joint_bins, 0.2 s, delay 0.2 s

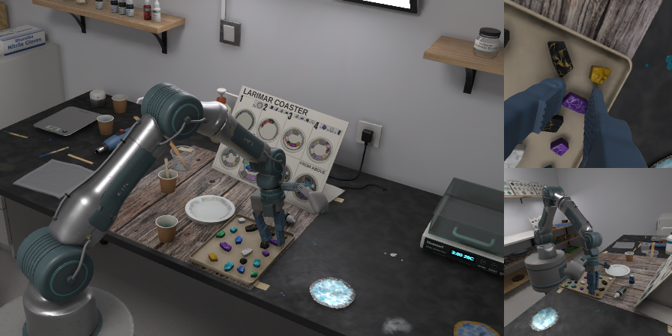R joints 35 42 89 -16 44 165, 524 -398 18, -4 -21 -98, -15 -97 21, 25. Torso joints 45. Base. Camera -878 -606 1034, 85 18 -49, 24 -97 5

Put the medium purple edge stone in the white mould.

127 125 130 131 127 110 64 128 128 128 128
